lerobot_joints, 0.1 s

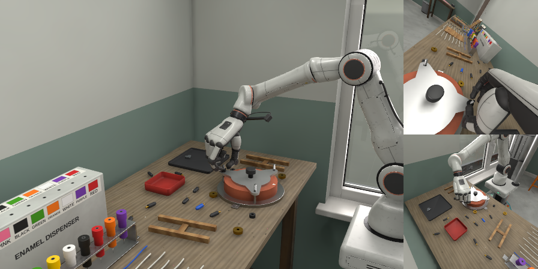R joints 9 21 95 25 74 -120, 634 64 61, 2 6 -100, 36 93 6, 9, tips 24 45 155, 25 89 157, 9 62 105, -14 57 94, -30 55 84. Torso joints 353. Base. Camera 47 1217 648, 48 -81 -33, -86 -50 -1
{"j1.pos": 8.8, "j2.pos": 20.8, "j3.pos": 95.5, "j4.pos": 24.9, "j5.pos": 74.3, "j6.pos": -120.0, "grip.pos": 6, "thumb_x.pos": 24.5, "thumb_y.pos": 45.1, "thumb_z.pos": 154.7, "index_x.pos": 25.1, "index_y.pos": 88.6, "index_z.pos": 156.7, "middle_x.pos": 9.0, "middle_y.pos": 61.9, "middle_z.pos": 105.4, "ring_x.pos": -13.7, "ring_y.pos": 57.1, "ring_z.pos": 94.0, "little_x.pos": -30.0, "little_y.pos": 55.4, "little_z.pos": 84.2, "t1.pos": 353.3, "forward.pos": 0.0, "left.pos": 0.0, "turn_left.pos": 0.0}

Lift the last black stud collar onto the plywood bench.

{"j1.pos": 8.8, "j2.pos": 20.8, "j3.pos": 95.4, "j4.pos": 24.9, "j5.pos": 74.3, "j6.pos": -120.0, "grip.pos": 1, "thumb_x.pos": 24.5, "thumb_y.pos": 50.7, "thumb_z.pos": 154.6, "index_x.pos": 25.0, "index_y.pos": 84.1, "index_z.pos": 156.7, "middle_x.pos": 8.8, "middle_y.pos": 61.5, "middle_z.pos": 105.2, "ring_x.pos": -13.8, "ring_y.pos": 56.9, "ring_z.pos": 93.7, "little_x.pos": -29.7, "little_y.pos": 55.3, "little_z.pos": 84.2, "t1.pos": 353.3, "forward.pos": 0.0, "left.pos": 0.0, "turn_left.pos": 0.0}
